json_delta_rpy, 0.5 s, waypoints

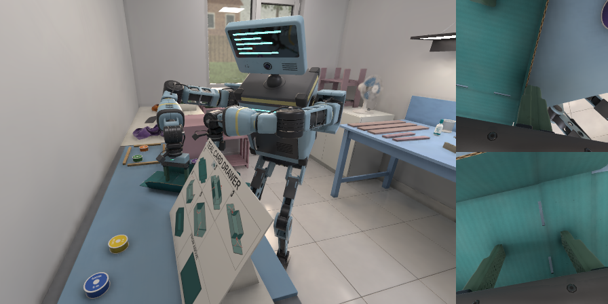R 544 -253 26, 0 0 -100, 32 -95 0, 80. L 416 -139 76, 0 -1 -100, -95 -31 0, 0. Base. Camera 1154 383 509, -79 -48 -38, -53 85 1

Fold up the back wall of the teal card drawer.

{"right": {"position": {"x": -2.6, "y": -1.1, "z": -13.9}, "rotation": {"roll": 0.1, "pitch": 0.8, "yaw": 0.5}}, "left": {"position": {"x": 30.0, "y": 9.2, "z": -17.1}, "rotation": {"roll": 0.0, "pitch": 0.0, "yaw": 0.1}}, "base": {"forward": -0.1, "left": 0.1, "turn_left": 0.0}}
